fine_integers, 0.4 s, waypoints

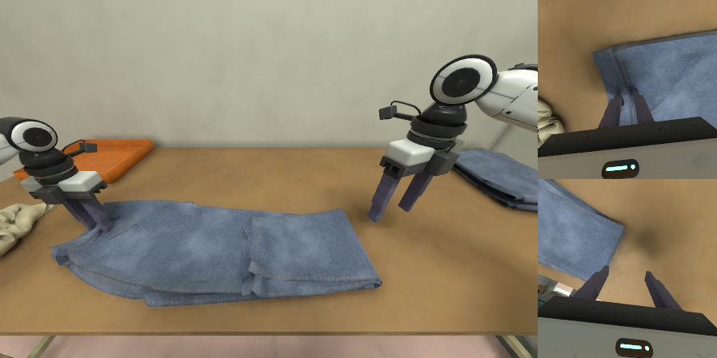R 450 -276 912, 0 0 -100, 35 -94 0, 84. L 481 455 819, 0 1 -100, 0 -100 -1, 27. Base. Head 0 35. Camera 158 0 1202, 82 0 -57, 0 -100 0
44969,-27572,91218,30896,5536,1,8394,48084,45533,81863,-31362,-51,-74,2651,0,0,0,2,6122

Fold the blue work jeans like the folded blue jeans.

44990,-27557,91211,30894,5536,-5,8336,48090,45030,81580,-31429,-69,-86,1187,-26,-2,0,-1,6123
